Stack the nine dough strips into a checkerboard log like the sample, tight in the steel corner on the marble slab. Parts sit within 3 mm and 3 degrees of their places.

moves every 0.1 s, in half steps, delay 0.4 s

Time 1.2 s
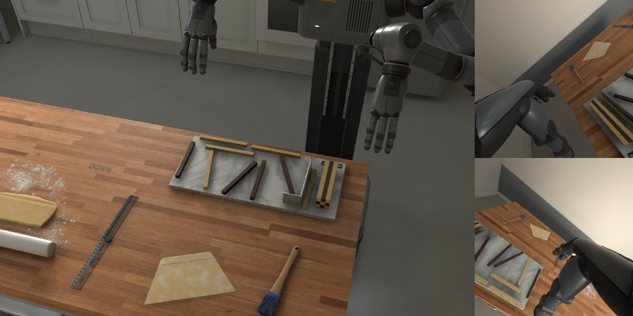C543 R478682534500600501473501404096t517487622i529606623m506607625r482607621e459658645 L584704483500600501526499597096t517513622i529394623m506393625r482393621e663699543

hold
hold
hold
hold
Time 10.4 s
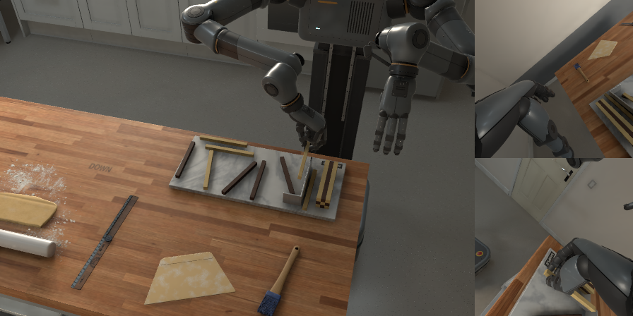C543 R547744522493600495597505475006t516536623i525559625m506559625r487542559e468690596 L585702484500600500525500597096t517513622i529394623m506393625r482393621e663699542

R502514498502500500500
R502528496
R502540496502498500500
R502544496
R506536498
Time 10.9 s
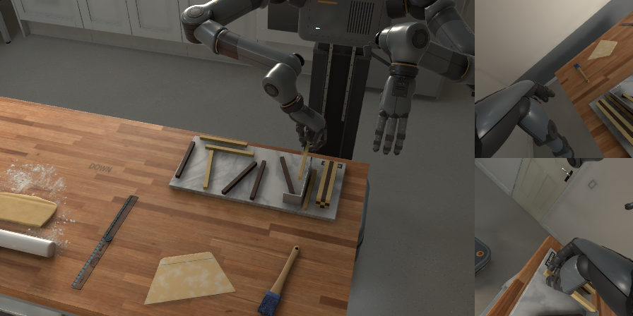C543 R547745522493600495597505475006t516536623i525559625m506558625r487542559e469690595 L585702485500600500525500597096t517513622i529394623m506393625r482393621e663699542

R506526500
R504516500
R504512500t500504499i500498499
Rt500501500i500499500m500499500
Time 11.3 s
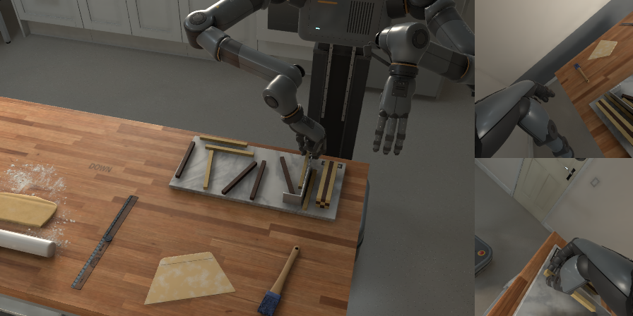C543 R548753521493600496597506476006t516536623i525559625m506558625r487542559e470694594 L585702484500600500525500597096t517513622i529394623m506393625r482393621e663699542

Rt500499500i500501500m500501500
Ri500502500m500502500
Rt500499499i500503500m500503500
Rt500499499i500504500m500503500
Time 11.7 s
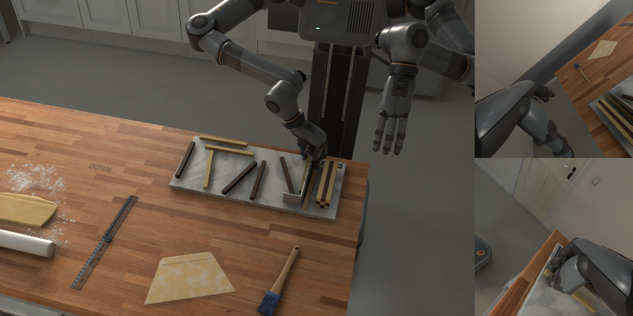C543 R548756521493600496597505476007t516535624i524558624m506558624r487542559e471696594 L585702485500600500525500597096t517513622i529394623m506393625r482393621e663699542

Rt500496500i501507501m500505500r500500501
Rt501495500i501508501r500499504
Rt501497500i501508501m500502500r500499505
Ri501507501r500499505
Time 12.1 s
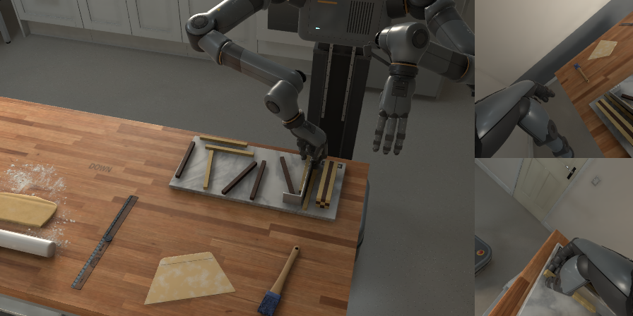C543 R548756521493600496597505476011t516533623i525559624m506561625r487542559e471696594 L585702485500600500525500597096t517513622i529394623m506393625r482393621e663699542

R500502500r500499504
Ri500505501
hold
hold
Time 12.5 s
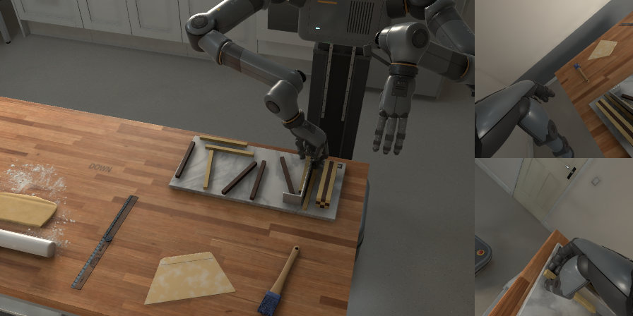C543 R548756521493600496597505476019t517529623i525564624m506565624r487541564e471696594 L585702485500600500525500597096t517513622i529394623m506393625r482393621e663699542

R503502508500494494500i500505502
R503500518501484488500
R504500532503472480500i500503501
R505498540504464474500
R510496529504466474500i500497499
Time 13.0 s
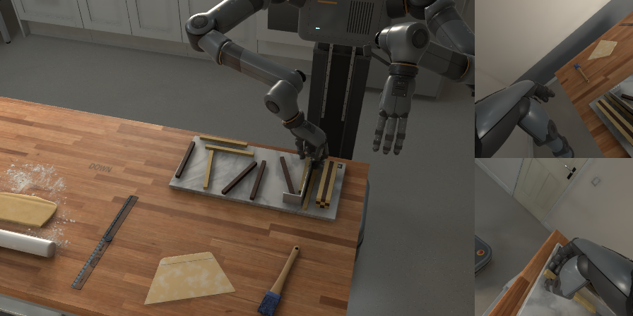C543 R548756521494600496597505477020t517529623i525565624m506565624r487540566e471696595 L585702485500600500525500597096t517513622i529394623m506393625r482393621e663699542

R517496513505472478500i500496499e511514491
R518498503503480486500
R512498497501488492500i500498500
R503498492
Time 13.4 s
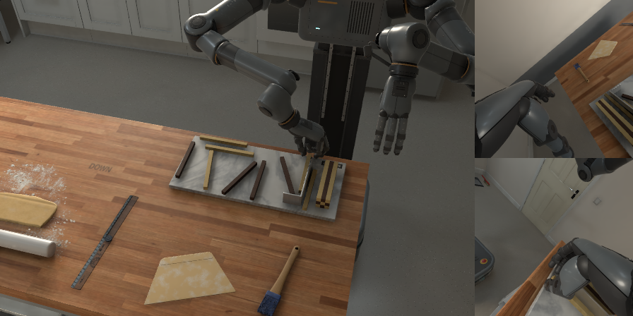C543 R550756528511599498599489498022t517529623i525569626m506565624r487540566e470699598 L585702485500600500525500597096t517513622i529394623m506393625r482393621e663699542

R497500486
R492500474
R490500465
R489500461
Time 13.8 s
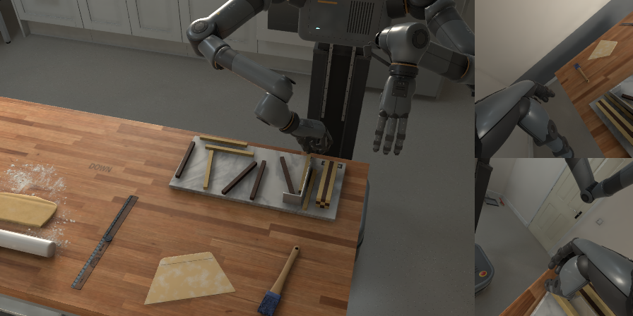C543 R553755529521598502597479511020t517529623i525565625m506565624r487540566e473701595 L585702484500600500525500597096t517513622i529394623m506393625r482393621e663699542

R492500464
R492500472
R495500482
R501500490t499500501
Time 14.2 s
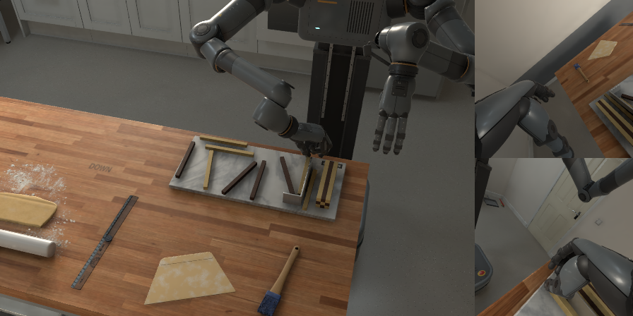C543 R552755523521598502597479511019t517529623i525565625m506565624r487540566e476702591 L585702485500600500525500597096t517513622i529394623m506393625r482393621e663699542

R506500496
R506500498
Rt498499500
hold
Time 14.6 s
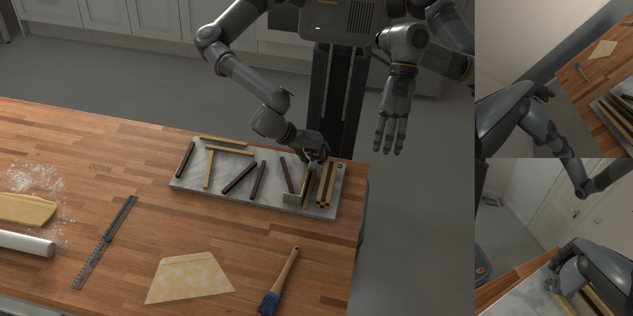C543 R550755518521598502597479511019t518529623i525565625m506565624r487540566e478702588 L585702485500600500525500597096t517513622i529394623m506393625r482393621e663699542

hold
R503494508500500502500
R503482516499500508500
R499460514498500526500
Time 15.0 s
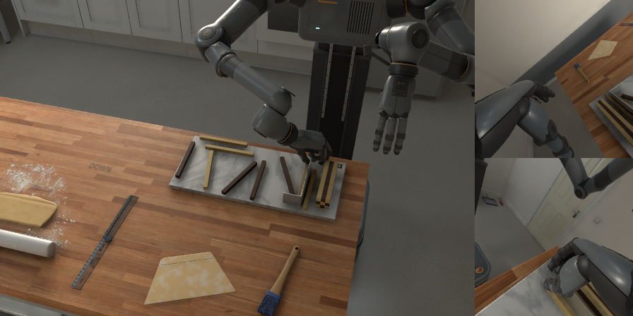C543 R551755517521598502597479510019t517529624i525565625m506565624r487540566e479702588 L585702485500600500525500597096t517513622i529394623m506393625r482393621e663699542

R486446507497498540500t501500500e491436483
R448456499496496532500e484440495
R414478498497496518500
R412492498501496508500
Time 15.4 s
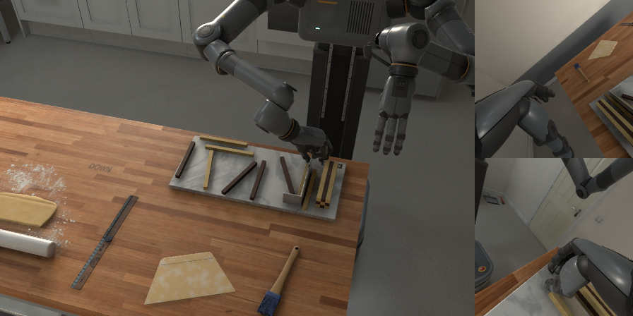C543 R551751519512599501599488511019t516529624i525565625m506565624r487540566e477698588 L585702484500600500525500597096t517513622i529394623m506393625r482393621e663699542

R428498499
R456500499500498500500
R478500499500498500500
R494500498
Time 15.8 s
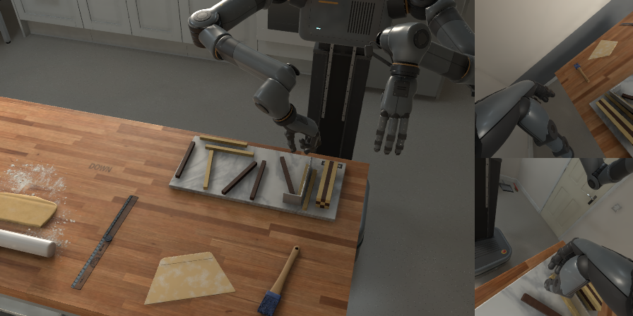C543 R536744519495600499599505513019t517529624i525565625m506565624r487540566e472689590 L586702484500600500525500597096t517513622i529394623m506393625r482393621e663699542

R498500498
hold
hold
hold
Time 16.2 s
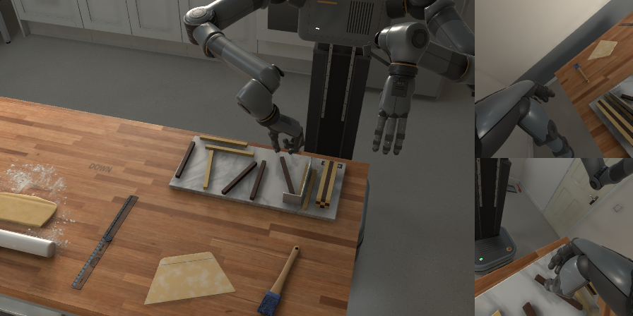C543 R529745519495600499599505514019t517529624i525565625m506565624r487540566e471689592 L585702485500600500525500597096t517513622i529394623m506393625r482393621e663699542

hold
hold
hold
R500510502
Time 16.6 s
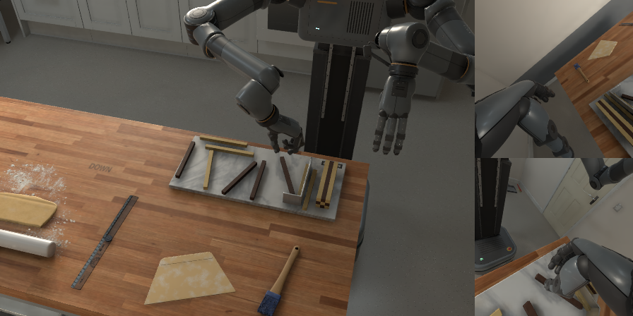C543 R529745519495600499599505514019t517529624i525565625m506565624r487540566e471689591 L585702485500600500525500597096t517513622i529394623m506393625r482393621e663699542

R502520502
R502534504
R502544502
R502540502
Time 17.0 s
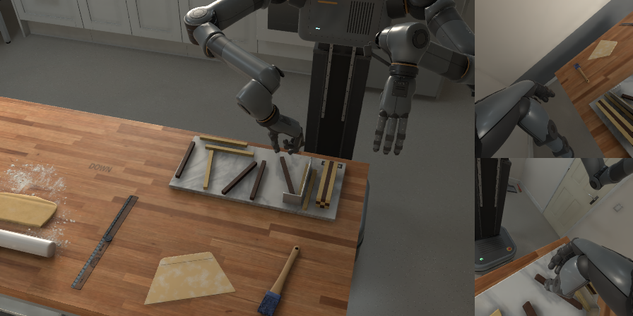C543 R529745519495600499599505514019t517529624i525565625m506565624r487540566e471689591 L585702485500600500525500597096t517513622i529394623m506393625r482393621e663699542

R500528500
R500518500
R500512502
R500506502
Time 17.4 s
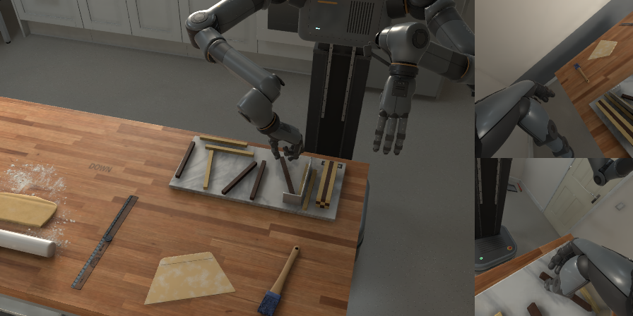C543 R530753519495600500599505515019t517529624i525565625m506565624r487540566e472693591 L585702484500600500525500597096t517513622i529394623m506393625r482393621e663699542

hold
Rt500504500i500497500m500497500
Rt500506500i500495500m500495500
R498504500t500506500m500495500
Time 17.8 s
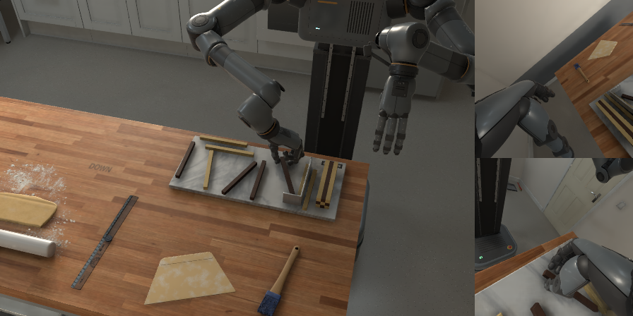C543 R530756519495600499599505514019t517529624i525564625m506565624r487540566e472694592 L585702485500600500525500597096t517513622i529394623m506393625r482393621e663699542

Rt500506500i499494500m500495500
Rt500501500i499494500m500497500
Ri499493499m500500499
Rt500506498i500496498m500498499
Rt501510497m500497499r500500497
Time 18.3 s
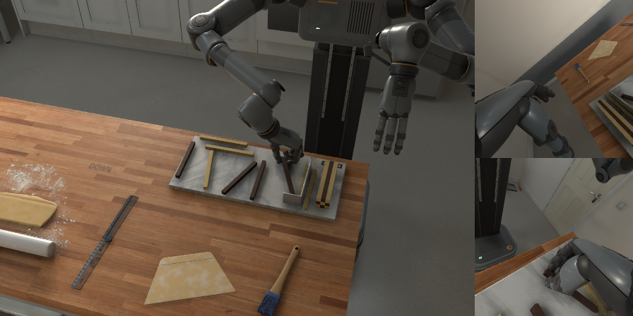C543 R530756519495600500599505514010t517534624i525561625m506560625r487540566e472694591 L586702485500600500525500597096t517513622i529394623m506393625r482393621e663699542

hold
Ri500496499m500497499r500500497
Rr500500497
Rt501506499r500500497
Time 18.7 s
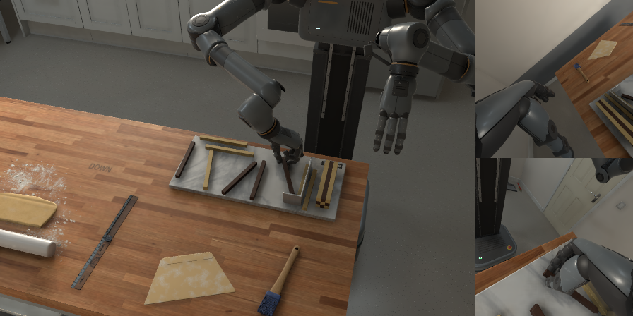C543 R530756519495600500599505514008t517534624i525559625m506559624r487540566e472694591 L585702485500600500525500597096t517513622i529394623m506393625r482393621e663699542

hold
R498502500r500501498
R498492500
R498476500498500500500e494482500
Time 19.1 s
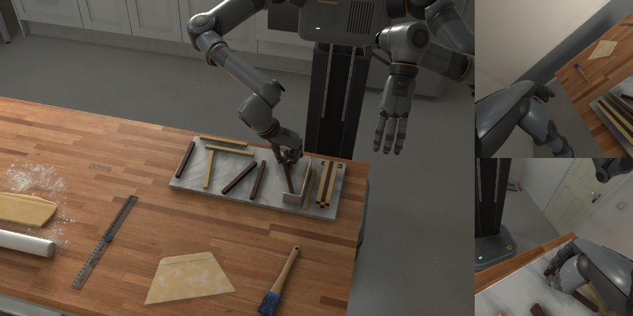C543 R530756519495600499599505514006t517536623i525559625m506559625r487540562e472694591 L585702485500600500525500597096t517513622i529394623m506393625r482393621e663699542

R504446502494502498500
R512428505490510499500
R539438512490530501500
R561460516494550500500
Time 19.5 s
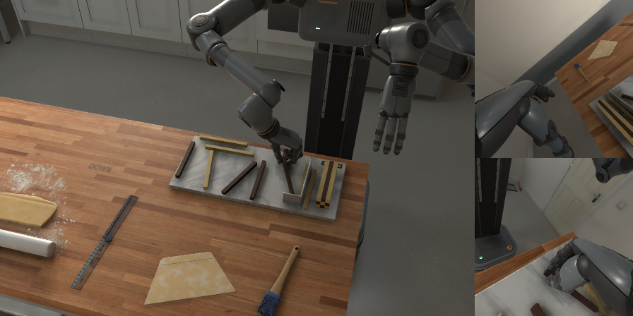C543 R530755519495600499599505514006t517536624i525559625m506559625r487541559e472693592 L585702484500600500525500597096t517513622i529394623m506393625r482393621e663699542

R563486516498548498500
R549504511500536498500
R530512506500520500500
R514512503
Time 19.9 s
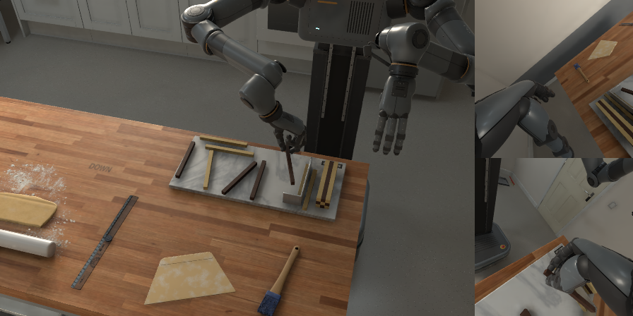C543 R535742520494600494600506498006t517536624i525559625m506559625r487541559e467687596 L585702485500600500525500597096t517513622i529394623m506393625r482393621e663699542

R506508502t501506498m500496498r500501499
R502504502498500498500
hold
R498500500500500500500
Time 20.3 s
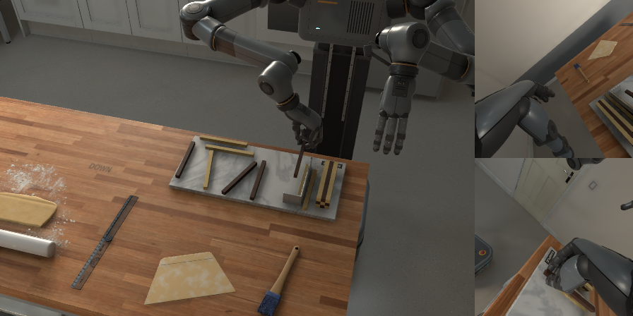C543 R544743522493600495597506476006t517536624i525559625m506559625r487541559e467688596 L585702484500600500525500597096t517513622i529394623m506393625r482393621e663699542

hold
hold
hold
R498512500502498500500
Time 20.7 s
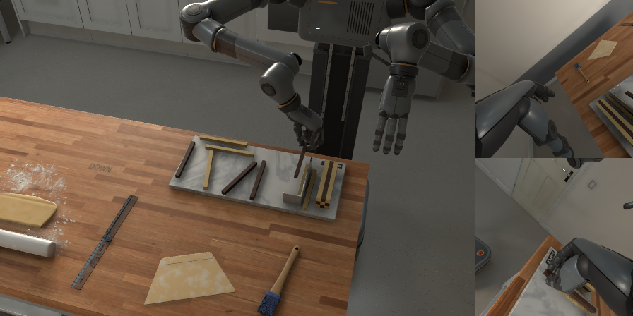C543 R545743523493600494597505475006t517536624i525559625m506558624r487542558e467689597 L585702485500600500525500597096t517513622i529394623m506393625r482393621e663699542

R496526498504494498500e506506494
R496540496506494498500
R496546496504496500500
R500540498
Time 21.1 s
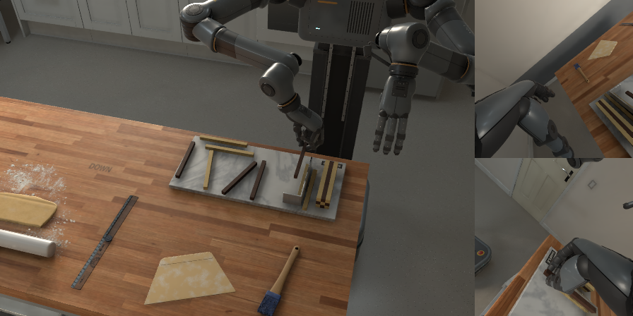C543 R545744522493600495597505476006t517536624i525559625m506558624r487542558e468689597 L585702484500600500525500597096t517513622i529394623m506393625r482393621e663699542

R504526500
R506518502
R504512500t500505499i500497499m500497499
R502506500t500502500i500499500m500499500
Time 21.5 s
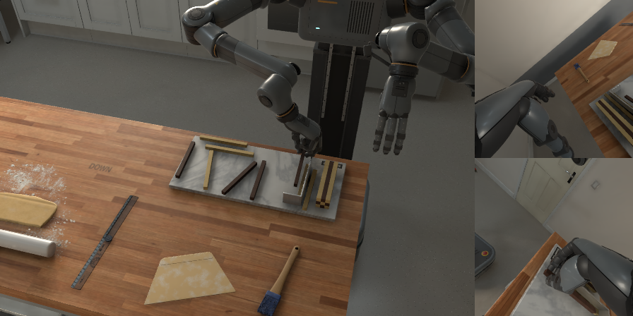C543 R544753522494600498598505479006t517536624i525559625m506558624r487542558e469692595 L585702484500600500525500597096t517513622i529394623m506393625r482393621e663699542

Rt500499500i500501500m500501500
Ri500502500m500502500
Rt500499499i500503500m500503500
Rt500498499i500504500m500503500
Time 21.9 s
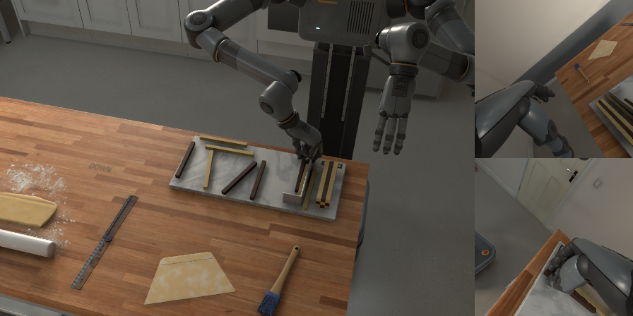C543 R545756522494600498598505479006t517535624i525558625m506558624r487542558e470694595 L585702485500600500525500597096t517513622i529394623m506393625r482393621e663699542

Rt500495500i501508501m500505500r500500501
Rt500495500i501508501m500503500r500499504
Rt500497500i501508501m500502500r500499505
Ri501507501r500499505
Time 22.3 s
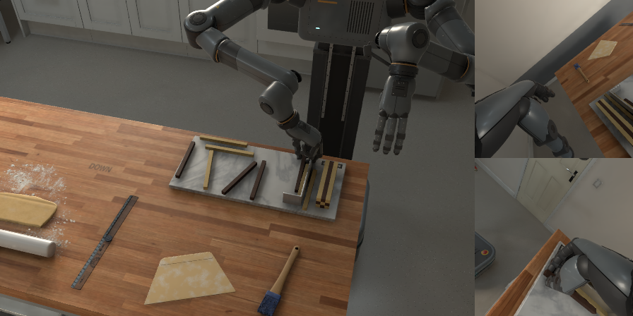C543 R545756522494600498598505479010t517533624i525559624m506561625r487542558e470694595 L585702485500600500525500597096t517513622i529394623m506393625r482393621e663699542

Rr500499504
Rr500499503
Ri500505501
hold
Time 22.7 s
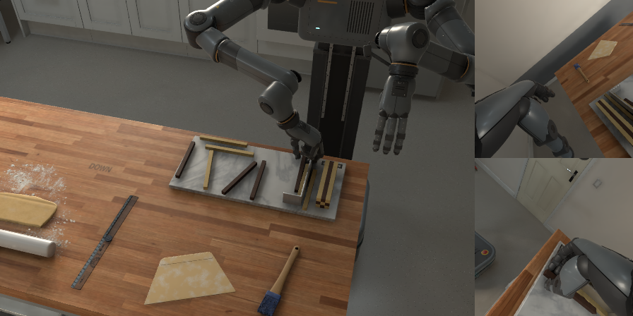C543 R545756522494600498598505479019t516528624i525564624m506564625r487541563e470694595 L585702485500600500525500597096t517513622i529394623m506393625r482393621e663699542

hold
R503502508500494494500
R503500518499486488500
R504498532501474480500i500503501
R507496542502468474500i500500501
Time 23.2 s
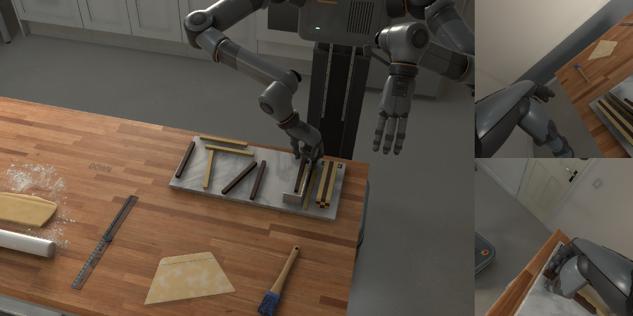C543 R545756522494600498598505479020t516528624i525565624m506564625r487540566e470694595 L585702485500600500525500597096t517513622i529394623m506393625r482393621e663699542

R512494531502470474500t500501500i500497500
R515496515503476480500i500496499
R516498503503482486500
R512500495503490492500
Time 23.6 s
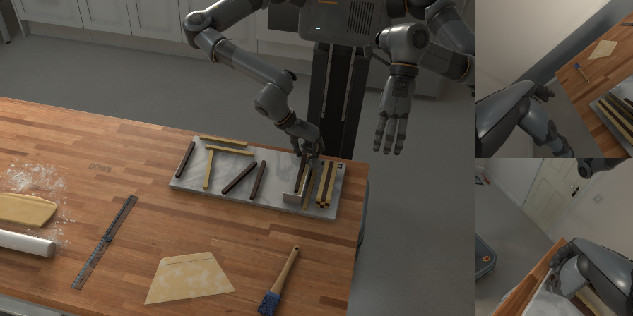C543 R547756528509600498600491496022t516528624i526569626m506564625r487540566e468696599 L585702484500600500525500597096t517513622i529394623m506393625r482393621e663699543

R505500492i500499500
R497498486500498500500
R492498474
R490500465
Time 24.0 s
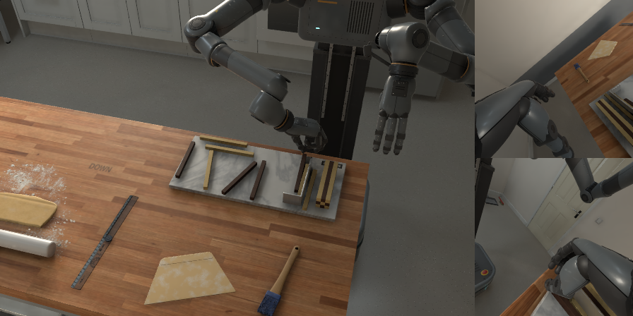C543 R550755530521598502597479510019t517529624i525565625m506564625r487540566e471700597 L585702484500600500525500597096t517513622i529394623m506393625r482393621e663699542

R490502463e516496475
R490500465
R492500472
R497500482t500499500
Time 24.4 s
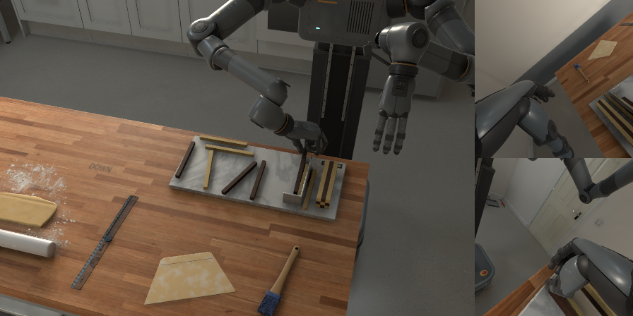C543 R549755525521598502597479511019t517529624i525564625m506564625r487540566e473701594 L585702485500600500525500597096t517513622i529394623m506393625r482393621e663699542

R503498490t500499500
R510500493
hold
R502500498
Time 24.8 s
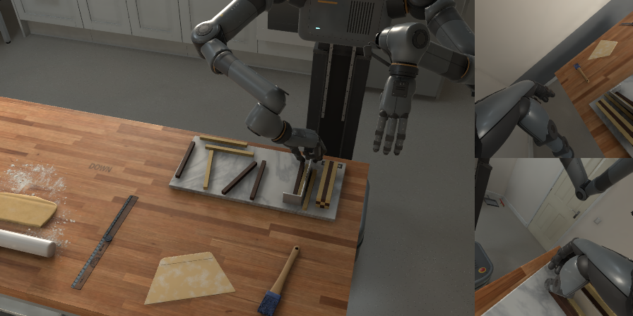C543 R547755519521598502597479511018t517530623i525564625m506564625r487540566e476700590 L585702484500600500525500597096t517513622i529394623m506393625r482393621e663699542

Rt499499500
hold
R500498502
R503492510500500502500t498499500
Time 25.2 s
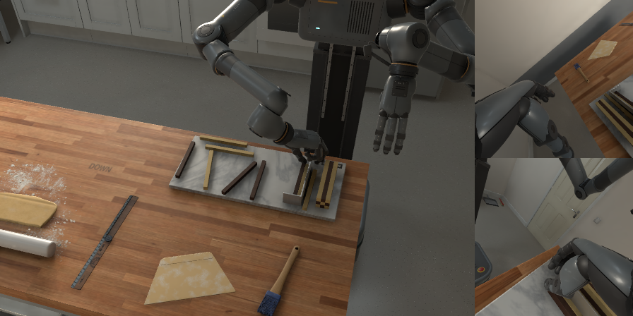C543 R548755518521598502597479511019t518529623i525564625m506564625r487540566e477700589 L585702485500600500525500597096t517513622i529394623m506393625r482393621e663699542

R503484518501500508500t499499500
R501466514498504524500t500500501
R497450508496512538500t501500500
R480456505500532532500
R462474506501554520500e460458539
R450490509501562508500e455468555
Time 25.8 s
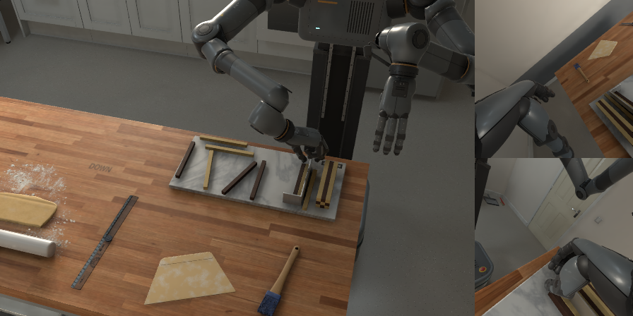C543 R549753520516599502598484510020t516528623i525564625m506564625r487540566e475697590 L585702484500600500525500597096t517513622i529394623m506393625r482393621e663699542

R446496509500564502500e460474559
R446500509502566500500
R448500507500566500500
R450500507500564500500
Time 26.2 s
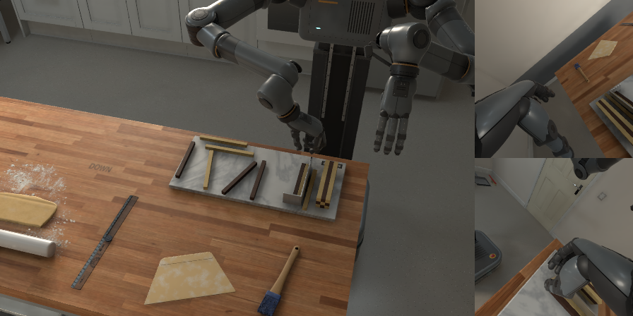C543 R542745521495600501598505481019t517529623i525564625m506564625r487540566e468687596 L586702484500600500525500597096t517513622i529394623m506393625r482393621e663699543

R450500507500564500500
R448500507500566500500
R448500509500566500500
R448500507500564500500
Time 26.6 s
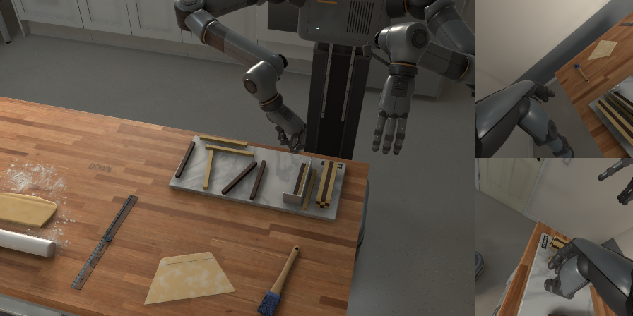C543 R530744523496600503577505437019t517529623i525564625m506564625r487540566e461683609 L585702485500600500525500597096t517513622i529394623m506393625r482393621e663699542

R448500507500566500500
R448500505500566500500
R452500507500562500500
R458500505500552500500e499500508
